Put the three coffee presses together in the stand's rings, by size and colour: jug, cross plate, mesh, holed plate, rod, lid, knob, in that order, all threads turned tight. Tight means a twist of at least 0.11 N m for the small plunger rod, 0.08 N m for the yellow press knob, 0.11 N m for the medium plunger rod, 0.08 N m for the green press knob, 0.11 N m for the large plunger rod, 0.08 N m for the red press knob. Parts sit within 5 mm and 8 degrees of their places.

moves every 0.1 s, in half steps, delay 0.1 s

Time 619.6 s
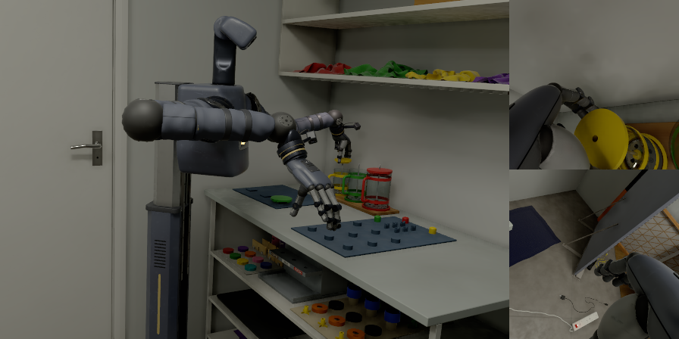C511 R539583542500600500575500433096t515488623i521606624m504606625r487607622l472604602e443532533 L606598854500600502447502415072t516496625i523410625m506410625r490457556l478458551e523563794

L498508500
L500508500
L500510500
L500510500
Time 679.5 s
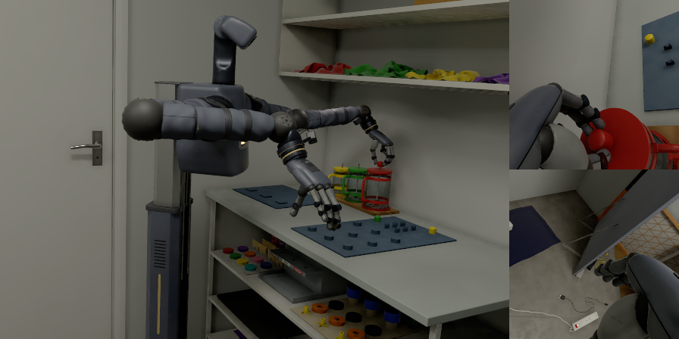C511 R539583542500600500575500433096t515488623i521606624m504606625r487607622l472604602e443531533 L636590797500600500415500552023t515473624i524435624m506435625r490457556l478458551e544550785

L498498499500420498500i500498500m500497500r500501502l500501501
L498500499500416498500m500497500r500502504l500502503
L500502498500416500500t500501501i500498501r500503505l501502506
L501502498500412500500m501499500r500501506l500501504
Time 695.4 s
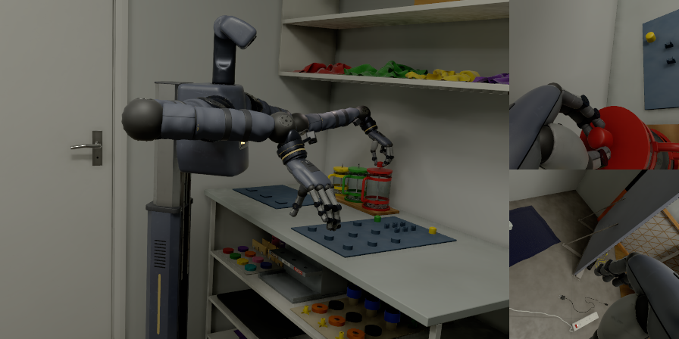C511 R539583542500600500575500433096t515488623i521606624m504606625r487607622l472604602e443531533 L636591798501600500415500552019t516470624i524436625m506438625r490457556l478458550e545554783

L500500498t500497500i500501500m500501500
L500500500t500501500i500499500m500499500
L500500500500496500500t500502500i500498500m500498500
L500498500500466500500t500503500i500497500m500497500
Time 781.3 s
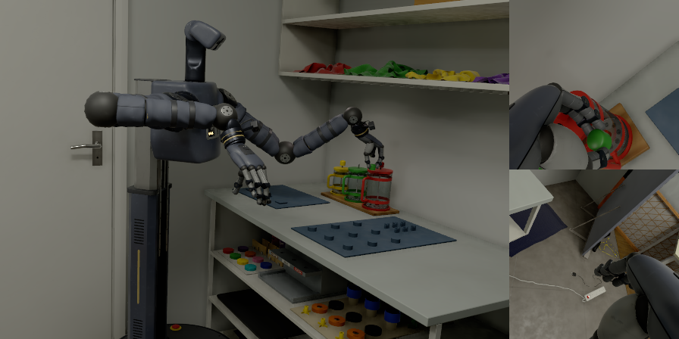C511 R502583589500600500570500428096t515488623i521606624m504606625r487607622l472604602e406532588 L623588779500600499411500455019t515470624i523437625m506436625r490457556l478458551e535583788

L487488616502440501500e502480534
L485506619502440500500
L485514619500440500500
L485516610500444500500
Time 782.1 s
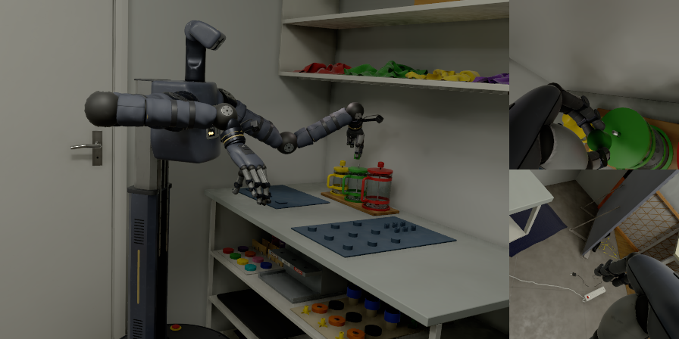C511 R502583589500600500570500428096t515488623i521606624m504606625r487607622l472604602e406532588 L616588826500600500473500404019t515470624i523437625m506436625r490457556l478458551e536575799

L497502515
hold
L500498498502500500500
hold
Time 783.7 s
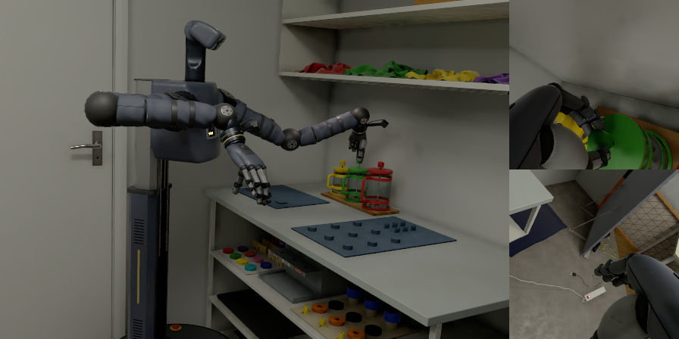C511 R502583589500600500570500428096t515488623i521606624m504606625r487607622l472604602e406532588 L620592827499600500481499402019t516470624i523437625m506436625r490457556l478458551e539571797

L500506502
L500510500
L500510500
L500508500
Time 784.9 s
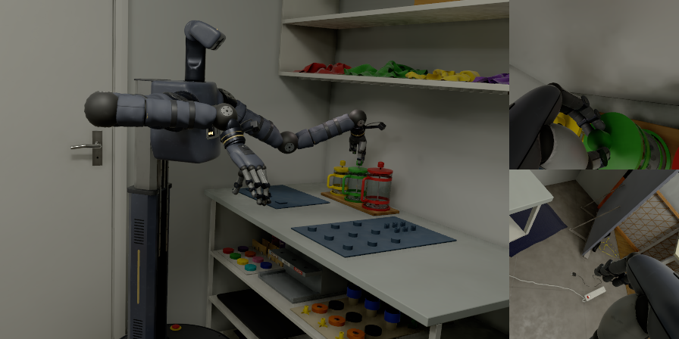C511 R502583589500600500570500428096t515488623i521606624m504606625r487607622l472604602e406532588 L620595827499600500462499407019t515470624i523437625m506436625r490457556l478458551e537575798

L499504502498594500500
L500506500500594500500
L500506500500594498500
L500506502498594499500
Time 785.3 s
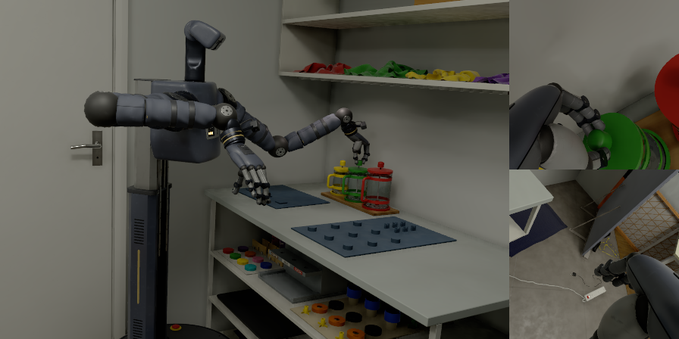C511 R502583589500600500570500428096t515488623i521606624m504606625r487607622l472604602e406532588 L620595827499600500412499453019t515470624i523437624m506436625r490457556l478458551e528581809

L500506502498594500500
L500506502498594500500
L502506501498594500500
L502506501498592500500
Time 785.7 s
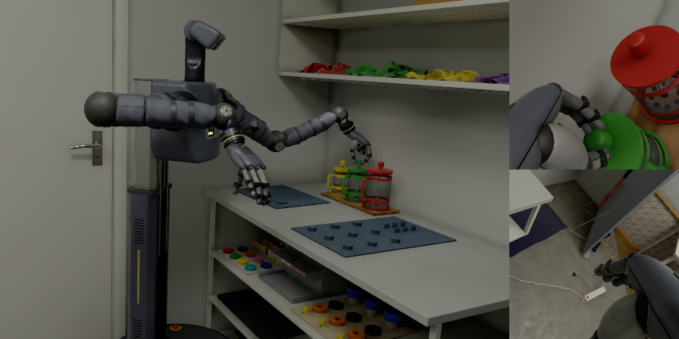C511 R502583589500600500570500428096t515488623i521606624m504606625r487607622l472604602e406532588 L620595827498600500402498520019t515470624i523437624m506436625r490457556l478458551e526577816

L502506501498586499500
L500506502498556499500
L500506500
L500506500500504500500
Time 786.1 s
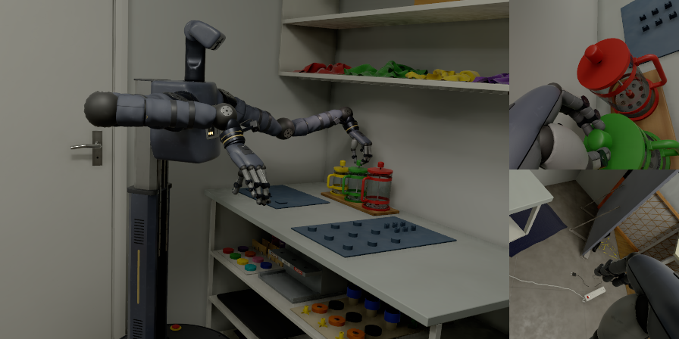C511 R502583589500600500570500428096t515488623i521606624m504606625r487607622l472604602e406532588 L620595827499600499424500565019t515471624i523438624m506437625r490457556l478458551e533563816

hold
Lt500490497i500503499m500504498
L502502500t500497500i500501500m500502500
L502500500t500501500i500499500m500499500
Lt500502500i500498500m500498500
L500498500500494500500t500503500i500497500m500496500
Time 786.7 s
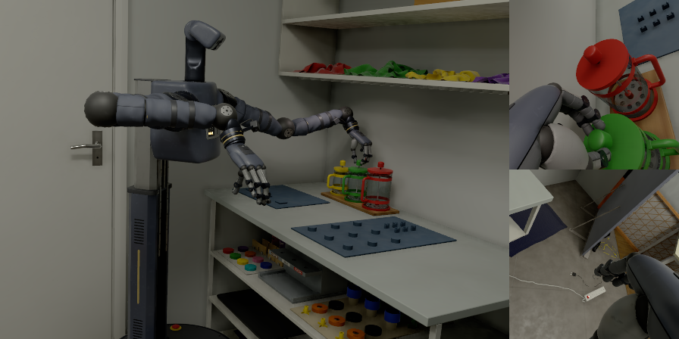C511 R502583589500600500570500428096t515488623i521606624m504606625r487607622l472604602e406532588 L620595827499600499424500565021t516472624i524437625m506436625r490457556l478458551e533562816

L500498502502468500500t500503500i500496500m500496500
L499500502501438498500i500498500
L496500501500420498500i500499500m500498500r500501501l500501501
L496500501500406500500i500499500r500501502l500500503e468562493
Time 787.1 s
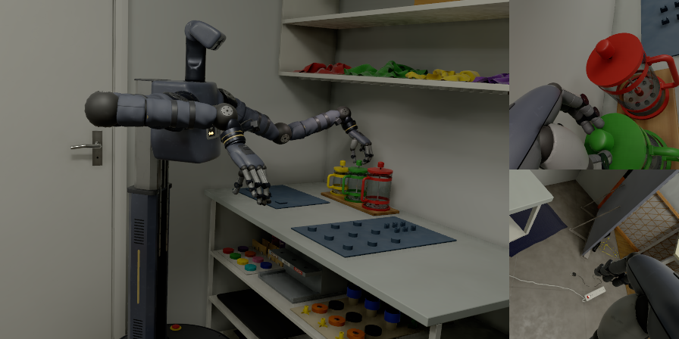C511 R502583589500600500570500428096t515488623i521606624m504606625r487607622l472604602e406532588 L620595827499600500411499545028t516475624i524433625m506432625r490457556l478458551e529570818

L500500500500394500500i500498501m500499500r500502506l500501504
L501500498500390500500r500501504
L501500498500388500500l501503504
L500500500500388500500t499501500i500499500r500500502l501502503
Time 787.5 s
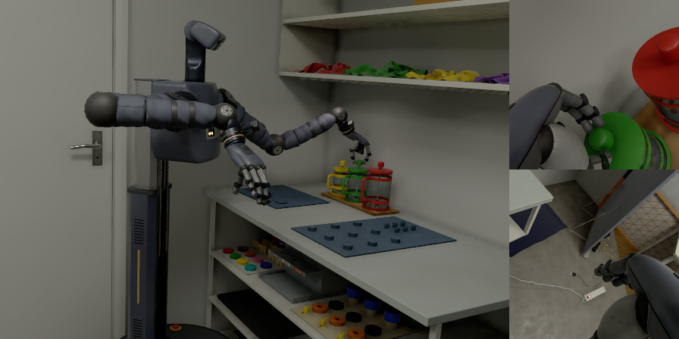C511 R502583589500600500570500428096t515488623i521606624m504606625r487607622l472604602e406532588 L619595827500600500404500471030t516475624i524431625m506431625r490459560l478459555e525581814

L500500500500388500500l501501503
L502500500500388502500r500500502
L501498498502404501500r500500502l500500502
L500496498502446501500r500500502
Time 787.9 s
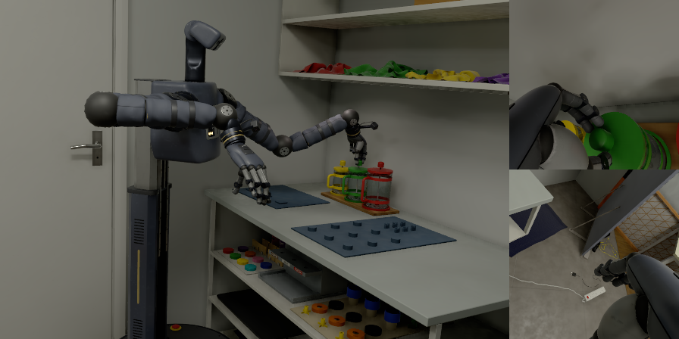C511 R502583589500600500570500428096t515488623i521606624m504606625r487607622l472604602e406532588 L619595828501600499458499409031t515476624i524430625m506430625r490459563l479461558e534578802

L498498500500482502500r500500502
hold
Lr500501501l501500500
Lt500495500i500505500m500505500r500501501
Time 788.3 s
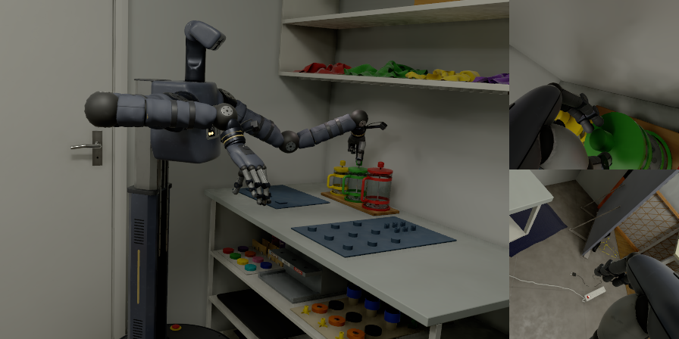C511 R502583589500600500570500428096t515488623i521606624m504606625r487607622l472604602e406532588 L619595828500600500481500402031t515476624i524430625m506430625r490459565l478461560e538574797

hold
Lt500495500i500505500m500505500
Lt500496500i500505500m500504500
Li500502499m500501499
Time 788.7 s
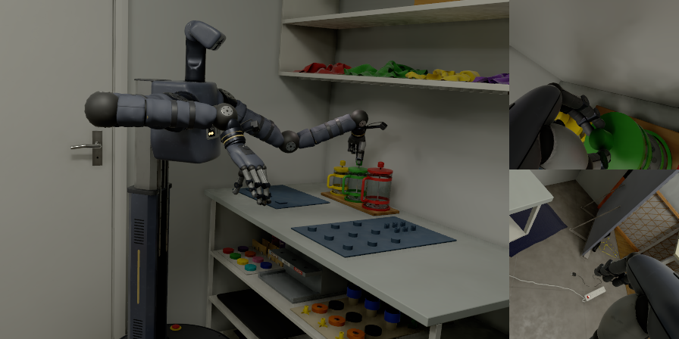C511 R502583589500600500570500428096t515488623i521606624m504606625r487607622l472604602e406532588 L619595827500600500481500402023t515472624i524435626m506435625r490460566l479461560e538574797

L500502500t501492498i499504499m500503499r500500498l500500498
L500504500t501486496i499505498m500504498r500500497
L500506500t502486496i499506498m499505498l501500497
L500508500t502486496i499508498m499507498r500500497
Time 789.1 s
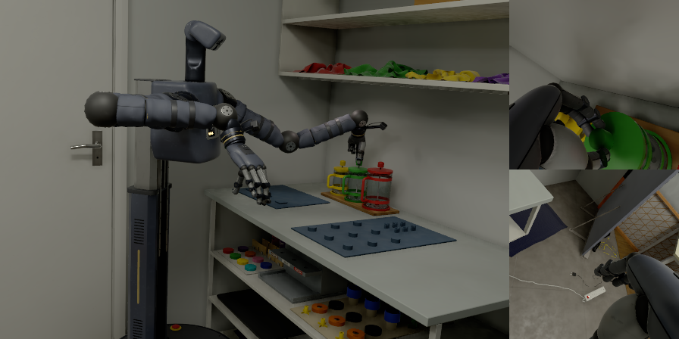C511 R502583589500600500570500428096t515488623i521606624m504606625r487607622l472604602e406532588 L619595827500600500481500402020t515471624i524436625m507437625r490460564l479461558e538574797

Lr500500497l501499497
Lm500506498
Lr500500497l500500498
L502508501500510500500l500500498
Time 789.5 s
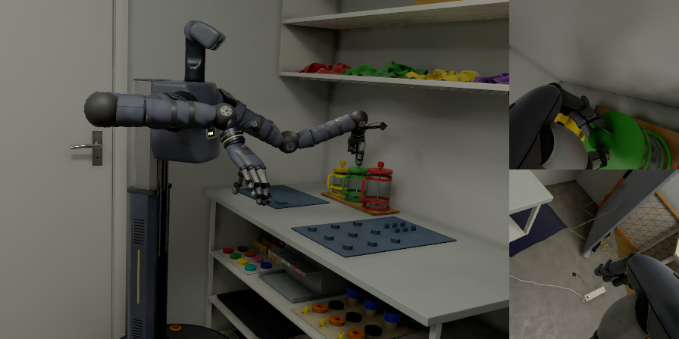C511 R502583589500600500570500428096t515488623i521606624m504606625r487607622l472604602e406532588 L619595827500600500481500402018t514470624i524436625m506438625r490460561l479460555e538574797

L502508501500546500500r500499497l500500498
L500508500500578502500
L500508500500592502500l500499498
L502508500499594502500i499508498r499499498
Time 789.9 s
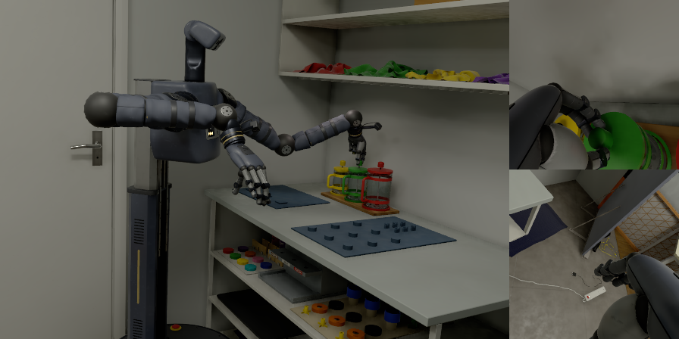C511 R502583589500600500570500428096t515488623i521606624m504606625r487607622l472604602e406532588 L619595827500600500452500412018t515470624i524436625m506438624r491459558l479460553e533579802

L501506498498594500500
L501508498500594500500
L500508500500594500500t501487496r500498499l500499499
L500506500498594500500
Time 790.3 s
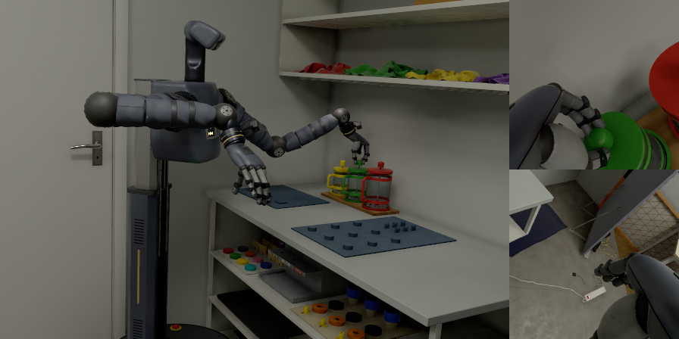C511 R502583589500600500570500428096t515488623i521606624m504606625r487607622l472604602e406532588 L619595827500600500407500464018t515470624i524436625m506438624r490458556l478459551e525582812

L500508500498594500500
L502508500500594500500
L501506498500594500500
L500506498498582499500
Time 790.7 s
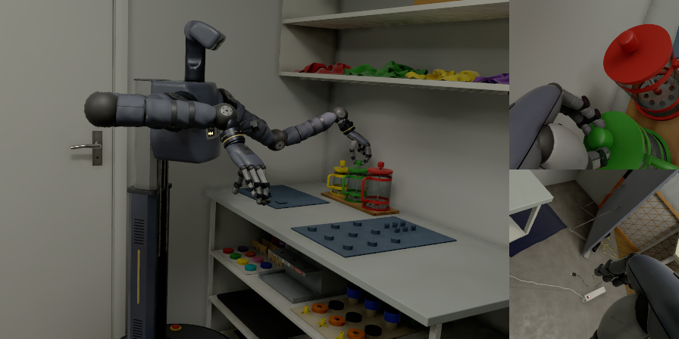C511 R502583589500600500570500428096t515488623i521606624m504606625r487607622l472604602e406532588 L619596828499600501405499532018t515470624i524436625m506438624r490457555l478458550e527574818

L500506498498548499500
hold
hold
L500502498t501488497m500504499
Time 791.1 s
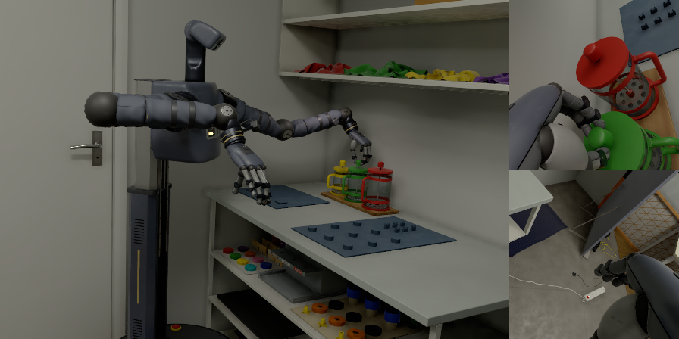C511 R502583589500600500570500428096t515488623i521606624m504606625r487607622l472604602e406532588 L620596827500600500424500565018t515470624i524436625m506438624r490457555l478458550e532564817

L500500498t500495499i499503499m500502500
L500498500t500501500i500499500m500500499
L500498500500494500500t500502500i500498500m500498500
L500498500500464500500t500503500i500497500m500497500
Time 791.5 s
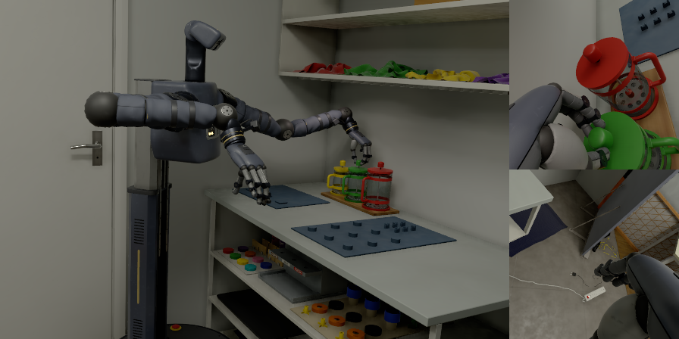C511 R502583589500600500570500428096t515488623i521606624m504606625r487607622l472604602e406532588 L619595827500600500424500565020t515471624i524435626m506437625r490457555l478458550e533563817

L500498498500434500500t500504500i500496500m500496500
L498498499500414500500
L500498498500400500500m500497500r500501502l500501501e471558490
L500498498498392500500m500498500r500502506l501502505
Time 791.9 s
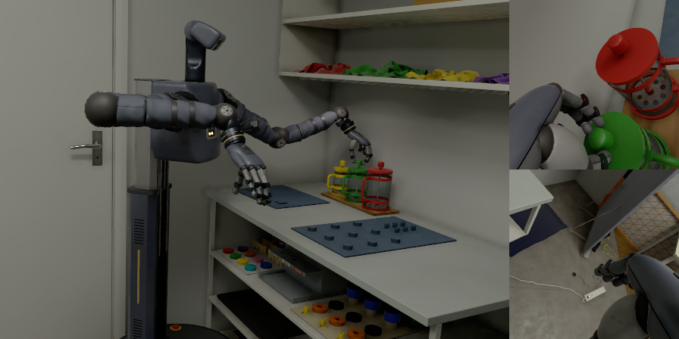C511 R502583589500600500570500428096t515488623i521606624m504606625r487607622l472604602e406532588 L619595827500600501404499527028t515475624i524431626m506433625r490457555l478458550e526574819

L502498500500390500500m500498501r500502504l500502504
L502500500500388500500r500503504l501501506
L502500500500388500500r500502504l500501504
L502500500500388500500l501501504
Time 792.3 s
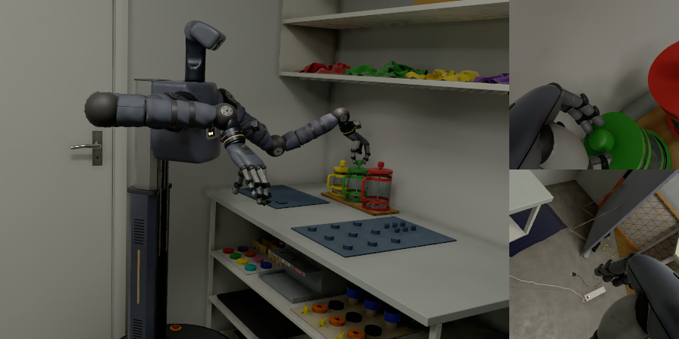C511 R502583589500600500570500428096t515488623i521606624m504606625r487607622l472604602e406532588 L619595827500600499414500448030t515476624i524431626m506431625r490459560l478460555e526581812

L500500500500388502500l500500502
L500498498502410501500r500500502
L500496498502454501500l500500501
hold
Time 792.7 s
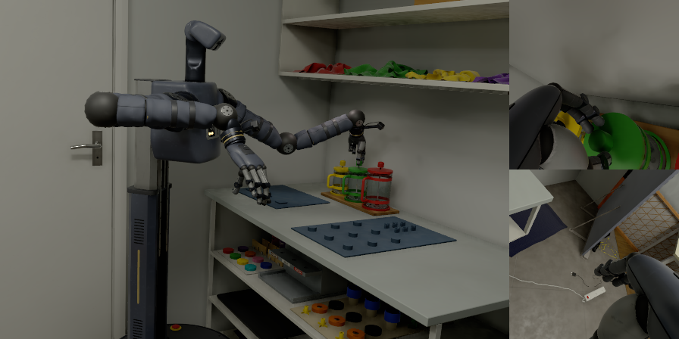C511 R502583589500600500570500428096t515488623i521606624m504606625r487607622l472604602e406532588 L620595827501600500475500403030t515476624i524431626m506431626r490461564l478461559e537575799

Lr500499501
hold
Lt500496501i499506500m500505500
hold
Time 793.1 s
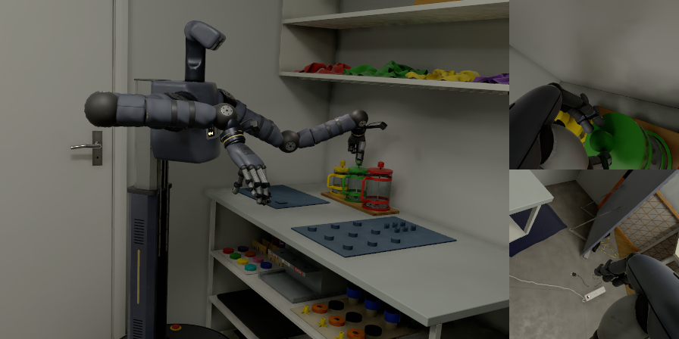C511 R502583590500600500570500428096t515488623i521606624m504606625r487607622l472604602e406532588 L619595827500600500481500402030t515476624i524431626m506431626r490460566l478461560e538574797

Lt500495500i500506500m500506500
Lt500498499i500502499m500501499
Lt501494498i500503499m500502499l501500499
L500502500t501488497i499505498m500504498r500500497l501500497
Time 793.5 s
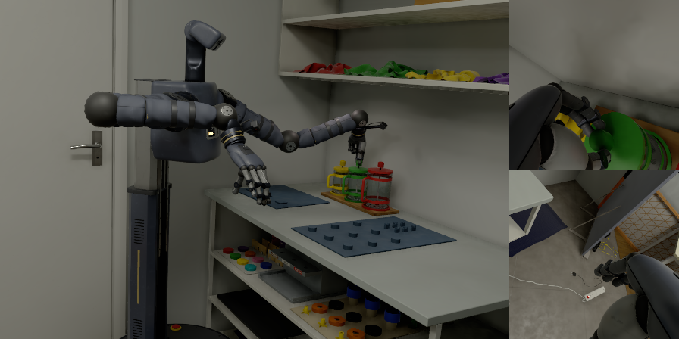C511 R502583589500600500570500428096t515488623i521606624m504606625r487607622l472604602e406532588 L619595827500600500481500402022t515473625i524436626m506436625r490460566l478461560e538574797

L500504500t502485496i499507498m500506498
L500504500r500500497
L500504500i499508498r500500497l501500497
hold
